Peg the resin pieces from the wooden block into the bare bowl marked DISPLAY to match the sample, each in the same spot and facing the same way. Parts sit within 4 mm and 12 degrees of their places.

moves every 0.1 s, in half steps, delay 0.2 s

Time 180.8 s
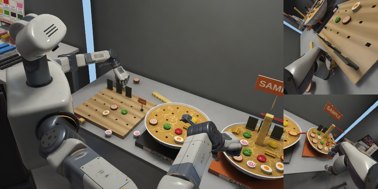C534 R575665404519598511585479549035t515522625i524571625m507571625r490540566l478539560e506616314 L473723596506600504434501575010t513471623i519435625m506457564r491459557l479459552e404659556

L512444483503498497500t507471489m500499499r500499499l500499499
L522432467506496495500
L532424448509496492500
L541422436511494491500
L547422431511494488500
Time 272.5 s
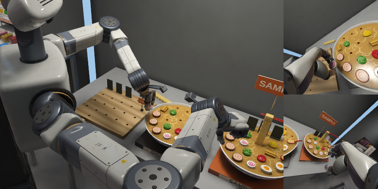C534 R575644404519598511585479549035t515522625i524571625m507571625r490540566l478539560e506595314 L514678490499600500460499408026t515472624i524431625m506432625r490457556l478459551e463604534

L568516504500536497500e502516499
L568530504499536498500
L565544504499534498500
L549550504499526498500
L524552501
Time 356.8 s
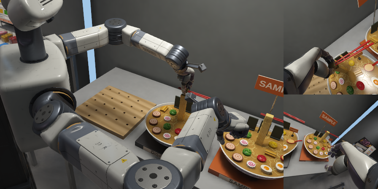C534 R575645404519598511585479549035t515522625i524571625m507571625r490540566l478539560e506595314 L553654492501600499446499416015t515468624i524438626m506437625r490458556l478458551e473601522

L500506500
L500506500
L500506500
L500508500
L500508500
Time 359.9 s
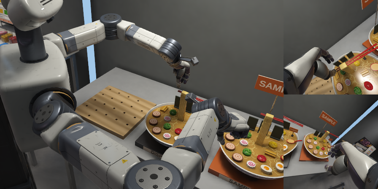C534 R575645404518598511585479549035t515522625i524572625m507571625r490540566l478539560e506594314 L547649500503600501441503420028t515475625i524432626m507432625r490460566l479461560e465598532

L430498591505530493500e379508580
L428504589508532494500e375514568
L430510591508532494500e369518558
L430522588506530492500e369526545
L433538586505530493500e370532534
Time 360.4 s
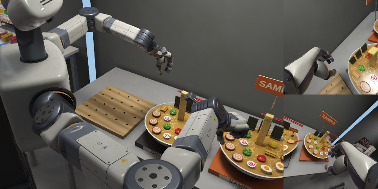C534 R575645404518598511585479549035t515522625i524571625m507571625r490540566l478539560e506595314 L528649524509599505423510437028t515475625i524432626m507432625r490460566l479461560e435598554

L436550580505528493500e380530520
L441558576505524493500
L449554567503520495500
L460544553503516497500
L477528532503510497500
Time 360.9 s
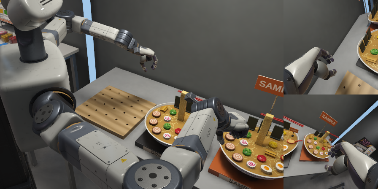C534 R575645404518598511585479549035t515522625i524571625m507571625r490540566l478539560e506595314 L512659546517598507410518460028t515475625i524432626m507432625r490460566l479461560e403606562

L490514513
hold
hold
hold
hold
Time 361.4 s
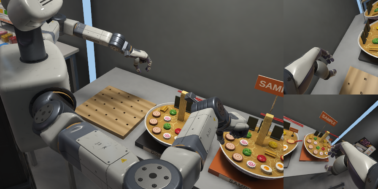C534 R575645404519598511585479549035t515522625i524572625m507571625r490540566l478539560e506595314 L506665554520598507408521467028t515475625i524432626m507432625r490460566l479461560e394608561

hold
hold
hold
hold
hold
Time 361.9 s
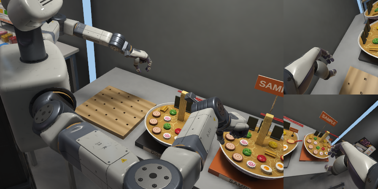C534 R575645404519598511585479549035t515522625i524572625m507571625r490540566l478539560e506595314 L506665554519598507408521467028t515475625i524432626m507432625r490460566l479461560e394608561

hold
hold
hold
hold
hold
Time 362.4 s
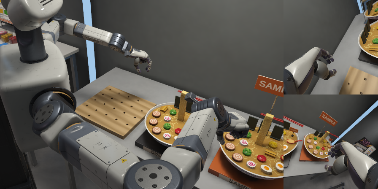C534 R575645404519598511585479549035t515522625i524571625m507571625r490540566l478539560e506595314 L506665554519598507408521467028t515475625i524432626m507432625r490460566l479461560e394608561

done
